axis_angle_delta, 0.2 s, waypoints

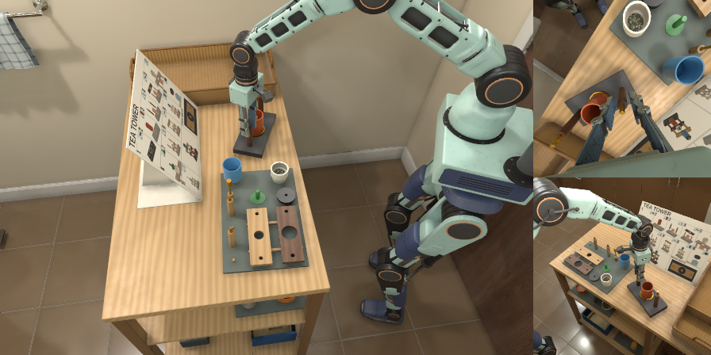R 635 40 110, 0 0 -100, 17 98 0, 31. Base. Camera 308 851 969, 19 -58 -79, -95 -31 0

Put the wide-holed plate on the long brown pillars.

position: 0.0 0.0 3.0; rotation: 0.58 -0.08 0.81 0.2
base: 0.0 0.0 0.0
